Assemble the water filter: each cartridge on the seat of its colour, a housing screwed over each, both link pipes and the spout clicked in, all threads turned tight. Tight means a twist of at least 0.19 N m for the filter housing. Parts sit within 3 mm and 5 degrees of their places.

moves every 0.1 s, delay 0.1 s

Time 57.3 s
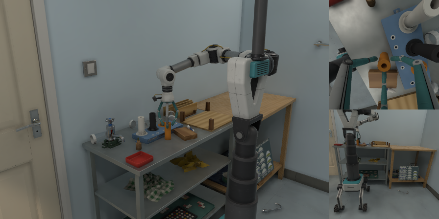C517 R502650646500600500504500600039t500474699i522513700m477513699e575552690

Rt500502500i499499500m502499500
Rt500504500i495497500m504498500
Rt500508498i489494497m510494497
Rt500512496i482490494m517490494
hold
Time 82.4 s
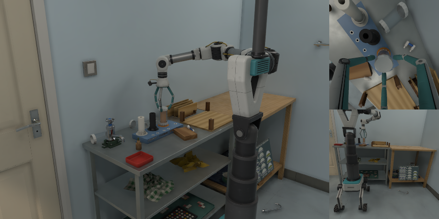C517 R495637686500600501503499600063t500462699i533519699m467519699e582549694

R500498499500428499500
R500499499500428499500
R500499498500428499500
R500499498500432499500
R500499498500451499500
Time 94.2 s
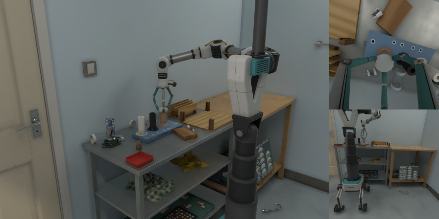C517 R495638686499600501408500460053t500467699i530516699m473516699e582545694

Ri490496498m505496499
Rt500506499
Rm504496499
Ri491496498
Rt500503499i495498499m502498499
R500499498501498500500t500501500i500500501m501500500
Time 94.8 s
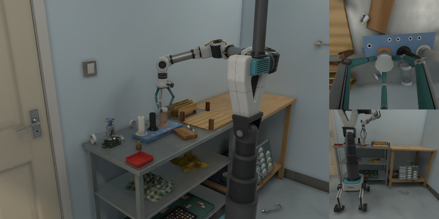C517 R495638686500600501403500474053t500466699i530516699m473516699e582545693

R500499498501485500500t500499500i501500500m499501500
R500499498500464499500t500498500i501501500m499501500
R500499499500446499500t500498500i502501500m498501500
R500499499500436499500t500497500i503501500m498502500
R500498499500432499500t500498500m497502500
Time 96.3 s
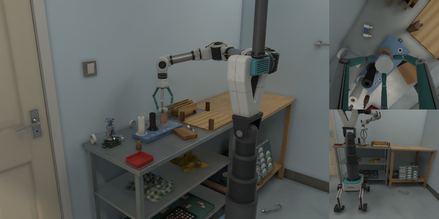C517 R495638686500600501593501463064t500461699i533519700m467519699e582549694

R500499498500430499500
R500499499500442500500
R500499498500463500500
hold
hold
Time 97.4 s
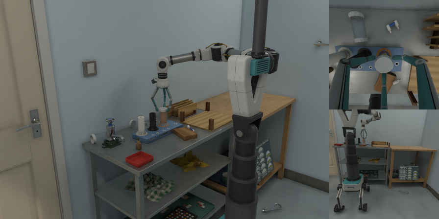C517 R495638686500600501595500532057t500465699i529517699m469518699e583550694

R500499498500508500500t500503499i495497499m506497499
R500499498500523500500t500509498i488493497m513492497e498496499
R500499499500541500500t500515496i481489494m519488495
R500499499501555501500
R500499498501561501500i482491495
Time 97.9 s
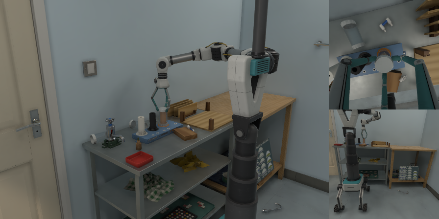C517 R495638686500600501600500494052t500468698i528515699m472518699e582549694

R500498498501563501500m518487495
R500498498500563501500m517487495
R499498498500563501500
R499498499500563501500
R499498499500564501500
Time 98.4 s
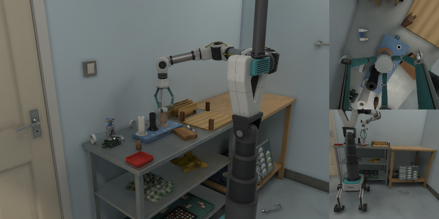C517 R495638686500600501557501418052t500468698i528515699m472518699e582548694

R499499499500564501500
R499499499501564501500
R499499499501563501500i481492495e499495499
R499498499501563501500
R499498499500560501500i479495495m514485495
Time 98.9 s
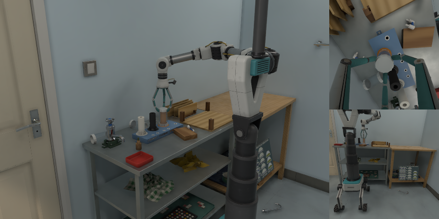C517 R495639686500600501471501404052t500468698i530513699m475520699e582547694

R500498499500544501500i478497496m511483496
Ri477500496m509483496
Rt500511498i476505496m506478496
Rt500510498i477508496m504476496
R499498499500503500500t501509499i479508497m503477497
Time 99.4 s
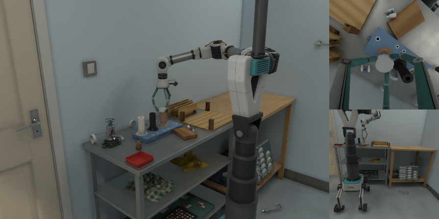C517 R495639686500600501439501421052t500468698i531509699m478523698e582546694

Rt501508498i481508497m502478497
Rm502479497
Rt501508498
Rt500504500i492501499m502493499
Rt500500501i500499500m500501500
R500494500t500499500i501500500m499501500
R500488499t500499500i501501500m498501500
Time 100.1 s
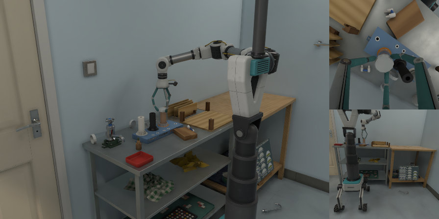C517 R495638686500600501438501421055t500466699i533509699m477524698e581546694

R498480498501498500500t500498500i500502500m498500500
R494472497502492500500t500497500i501502500m497501500
R483472494504481500500t500491500i505508500m490502500
R467478492506469500500t500490500i507510500m487501501
R455488489508459499500i505509500m488499501
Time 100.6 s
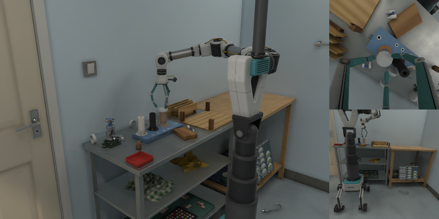C517 R492630686499600504448503415067t500459699i537515699m470525699e578542691

R449498488510451498500
R448505488511447497500i500502500
R450510488512445496500m499499500
R452515489513444494500i500501500
R454522489513444492500
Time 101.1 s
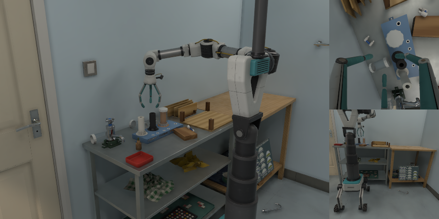C517 R471630683496599516516516403079t500454699i540522699m461523699e559544677

R458530490513447491500m499500500
R465538491512451491500
R476540493511461492500
R487533495508472495500
R494522497505484497500
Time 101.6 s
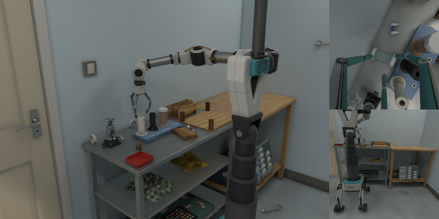C517 R456644680494596528576523439079t500454699i540523699m460523699e547554663

hold
hold
hold
hold
hold
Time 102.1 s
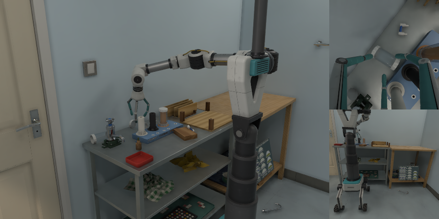C517 R454648680492595531582524447079t500454699i540523699m460523699e547556662

Rt500512500
Rt500512503
Rt500525496
Rt500526494
Rt500526493
Rt500525491
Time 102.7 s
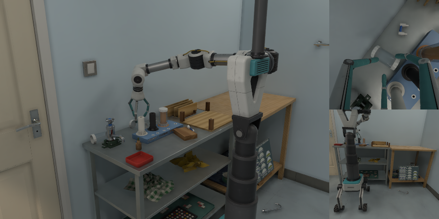C517 R454648680492595531582524447059t500485695i540523699m460523699e547556662

Rt500524489
Rt500523488
Rt500522486
Rt500521485
Rt500518486
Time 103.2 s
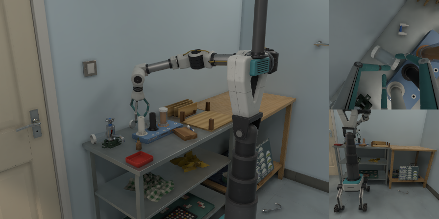C517 R454648680492595531582524447063t500522677i540523699m460523699e547556662

Rt500515489
Rt500514491
Rt500513491
R501502499500499500500t500503498
R502507501500498500500t500503497
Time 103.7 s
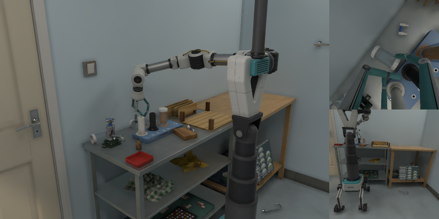C517 R454648680492595531582524447080t500547659i540523699m460523699e547556662

R504514503500496500500t500503498
R505522505500494500500t500503498
R505526506t500503498
R503527507500496500500t500503497
R502524505
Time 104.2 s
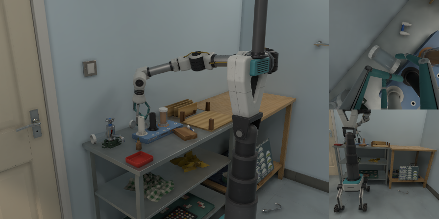C517 R456656682490595530585524452082t500550657i540523699m460523699e548561664

R501519503t500503498
R501512501
R501506500
hold
hold
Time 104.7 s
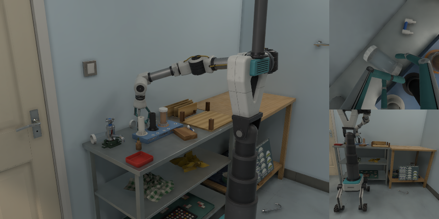C517 R456663684490595530585523453084t500554654i540523699m460523699e548565663

hold
Ri496498500m505497500
hold
Ri496498500
Ri496498500m504498500
Rm504498500
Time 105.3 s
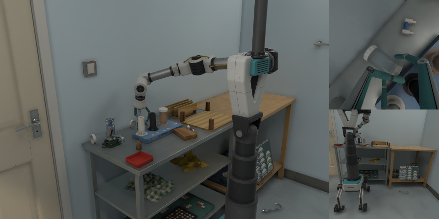C517 R456663684490595530585523453078t500554654i536521699m465520699e548565663

Ri497498500m504498500
Ri497498501m504498500
Rm505498500
Ri496499500m505498499
Ri493499499m506498499
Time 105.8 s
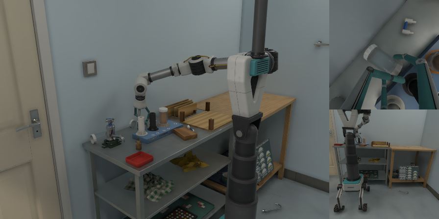C517 R456663684490595530585523453074t500554654i535519700m468518700e548565663

Ri493500499
Ri493500499
hold
hold
R500498498500496500500
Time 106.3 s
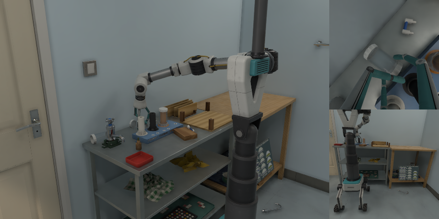C517 R456663684490595530585523453074t500554654i534520700m467517700e548565663

R499497497500489500500
R497497495500477500500
R496497494500467500500
R495498493500458500500
R494498492500453501500
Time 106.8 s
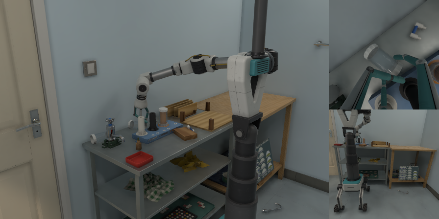C517 R454663682481595525596523484074t500554654i534520700m467517700e552564669

R492499492500450501500
R491499492500449501500
R490498493500448500500
R489499493500448500500
R488498494500450501500
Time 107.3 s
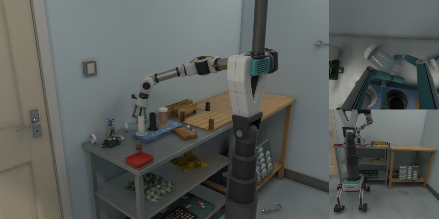C517 R449662678470595506583523551074t500554654i534520700m467517700e557569674

R489499494500454501500
R491500495500464501500
R494500495500474501500
R497501496500485501500
hold
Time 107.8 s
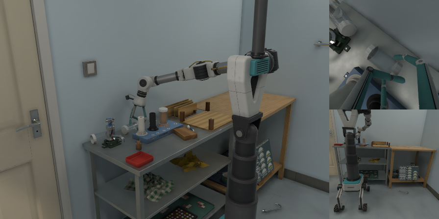C517 R446663676470595490549524584074t500554654i534520700m467517700e554575668

hold
R501499498501499500500
hold
hold
Ri505503501m495503501
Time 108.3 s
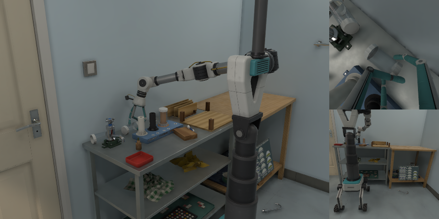C517 R446663675470595490547524585074t500554654i534520700m467517700e554575668

hold
Ri505503501m495503501
Ri503502500m497502500
Ri502501499m498502499
Ri502501499m498502499
Ri501500499m498503499
hold
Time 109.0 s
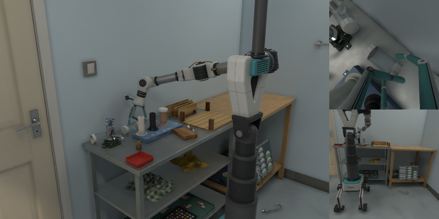C517 R446663675470595490547524585084t500554654i541524700m461522700e554575668

hold
R500492499e499501502
R500484499
R500470499
R501460499
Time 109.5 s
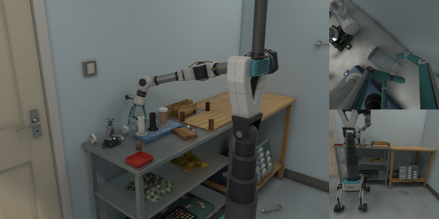C517 R445661676470595490547524585085t500554654i541523700m460524699e555573670

R501461498
R501469498
R501481498
hold
hold
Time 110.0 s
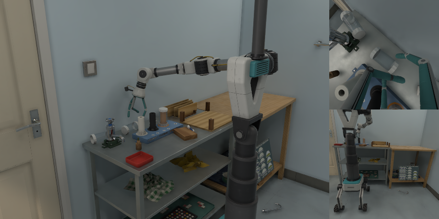C517 R445648676470595490547524585086t500554654i541523700m460524699e556567673

hold
hold
R497500492t500475523i483490500m517490500
R494503484499500500500t500418544i488493500m512493500
R488507470498500501500t500419539i495497500m504497500
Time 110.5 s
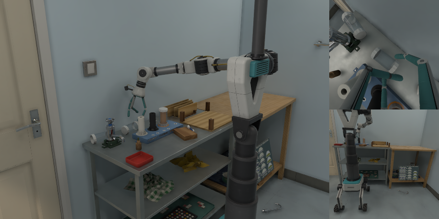C517 R445648674470595490547524585048t500524680i529517700m471517700e555567672

R484509461498500501500t500434520i509505500m491505500
R484509461498500501500t500469503i511506499m489506500
R487507468499500501500
R492503481i503502500
R497501491t500499500i501501500
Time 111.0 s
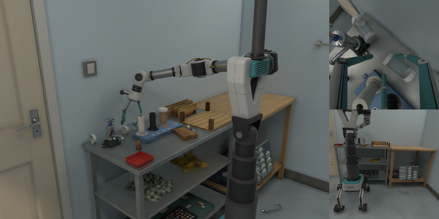C517 R439652661469594487546527584079t500454699i540523699m461523699e550570666

hold
hold
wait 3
R498502499500502500500
R495507499500504500500
R492513499500506500500
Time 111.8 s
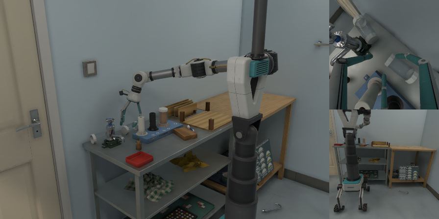C517 R438652660468594487547527584079t500454699i540523699m460523699e550570664

R490517499500507500500
R490520499
R492520499
R495517498
R498513498
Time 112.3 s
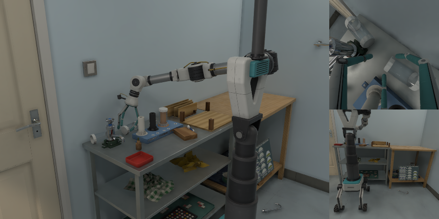C517 R434660661468594489553527580079t500454699i540523699m460523699e545575655

hold
hold
hold
hold
R501499498i496498500m504498500
R501499498500501500500
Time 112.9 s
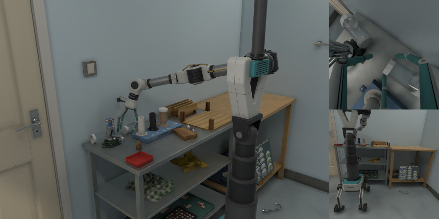C517 R434663661468594489553527580079t500454699i540523699m461523699e544576653

hold
Ri497498500m503498500
Ri497498500m503498500
Ri497498500m503498500
Ri497498500m503498500
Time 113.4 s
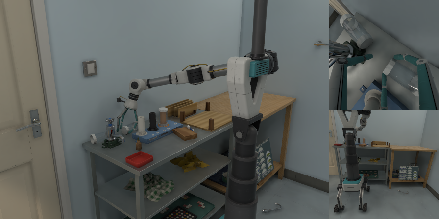C517 R434663661468594489553527580071t500454699i535520699m466520700e544577653

Ri497498500m504498500
Ri496499500
Rm505499499
Ri495500499
hold
Rm503500500
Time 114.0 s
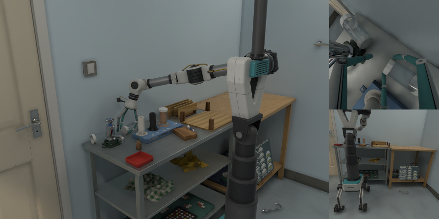C517 R433663661468594489553527580069t500454699i534519700m467518699e544577653

hold
R502496499
R503492500501501500500
R505486502500503500500
R509480503500505499500
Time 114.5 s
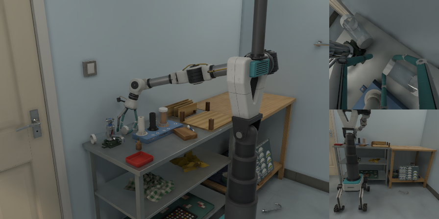C517 R434662661468594490554527580070t500454699i533520699m466519700e545575655

R514475504500506496500
R519472505501506493500
R523472505501504489500
R525473506502503486500
R527476507502500484500
